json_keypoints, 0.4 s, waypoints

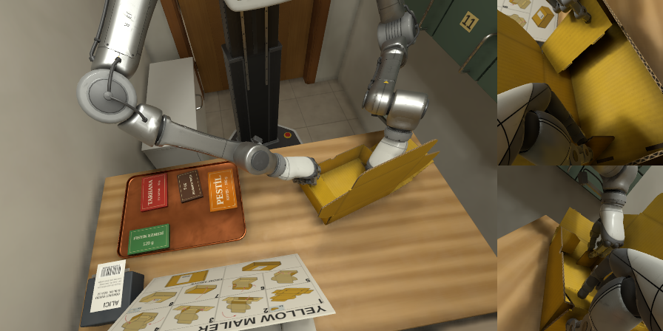R 505 -43 71, 6 23 -97, 25 94 24, 15, tips 16 34 133, 17 83 135, 7 47 77, -11 44 68. L 575 180 60, 22 31 -92, -43 88 20, 0, tips 17 -42 133, 18 -55 135, 7 -48 68, -11 -47 60. Base. Camera 807 -281 751, -52 11 -85, 32 94 -7
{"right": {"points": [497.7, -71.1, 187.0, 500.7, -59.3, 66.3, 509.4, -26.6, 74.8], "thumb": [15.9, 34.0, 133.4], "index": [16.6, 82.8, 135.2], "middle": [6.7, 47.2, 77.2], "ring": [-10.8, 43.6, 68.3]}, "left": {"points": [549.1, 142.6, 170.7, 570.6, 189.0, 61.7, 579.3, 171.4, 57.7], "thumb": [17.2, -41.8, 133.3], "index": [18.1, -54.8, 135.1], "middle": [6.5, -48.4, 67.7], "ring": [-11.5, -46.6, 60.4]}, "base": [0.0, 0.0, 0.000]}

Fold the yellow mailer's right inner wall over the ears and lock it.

{"right": {"points": [500.8, -57.5, 183.4, 502.6, -48.0, 63.4, 507.5, -28.9, 66.6], "thumb": [15.9, 38.4, 132.4], "index": [16.7, 76.5, 134.3], "middle": [6.7, 47.2, 76.1], "ring": [-10.8, 43.6, 67.7]}, "left": {"points": [549.9, 142.3, 169.1, 570.5, 188.9, 59.9, 579.0, 171.3, 55.9], "thumb": [15.2, -77.0, 114.3], "index": [24.0, -25.5, 119.2], "middle": [6.5, -48.4, 67.6]}, "base": [0.0, -0.2, -0.001]}
